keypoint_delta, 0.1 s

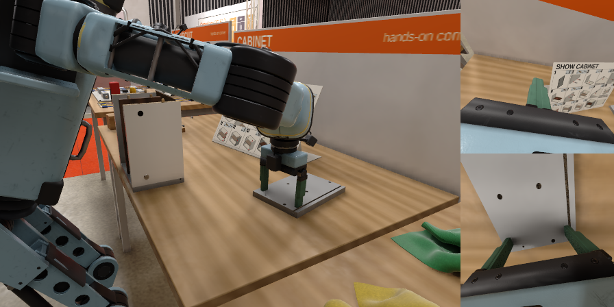R 133 351 687, 0 100 0, 65 0 -76, 104. L -116 53 1323, 79 49 35, 40 0 -92, 0. Base. Camera 1139, 0 33 94, 100 -1 0

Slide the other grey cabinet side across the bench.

R479514465480500486517500511 L502500499501500497497500505 B500500500
